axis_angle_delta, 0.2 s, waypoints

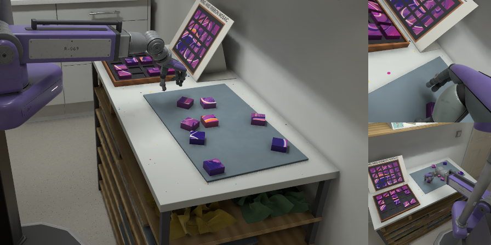R 454 451 78, 0 1 -100, 54 84 0, 60, tips 15 10 122, 23 85 123, 6 85 123, -8 31 78, -18 32 70. Base. Camera 893 -1068 827, -21 84 -50, 96 27 5

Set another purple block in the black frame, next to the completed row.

position: 4.8 -5.1 -0.1; rotation: -0.04 -0.10 0.99 4.6; gripper: 6.0; thumb: 0.0 0.0 0.0; index: 0.0 0.0 0.0; ring: 0.0 0.0 -0.1; little: 0.0 0.0 0.0
base: 0.0 0.0 0.0
